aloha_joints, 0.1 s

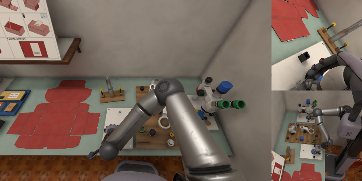R joints 93 -11 54 120 39 81 -50, 280 145 52, 4 -2 -100, 95 30 3, 6, tips 13 29 104, 20 47 105, 5 50 105, -8 36 46. Torso joints 821. Base. Camera 123 6 684, 59 5 -81, 8 -100 0
[1.617, -0.198, 0.946, 2.099, 0.684, 1.422, -0.872, 0.08, 0.013, 0.029, 0.104, 0.020, 0.047, 0.105, 0.005, 0.050, 0.105, -0.008, 0.036, 0.046, 0.821, 0.000, 0.000, 0.000]

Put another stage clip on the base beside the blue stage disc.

[1.614, -0.199, 0.947, 2.092, 0.683, 1.421, -0.875, 0.00, 0.011, 0.037, 0.101, 0.020, 0.046, 0.105, 0.005, 0.043, 0.102, -0.008, 0.036, 0.046, 0.821, 0.000, 0.000, 0.000]
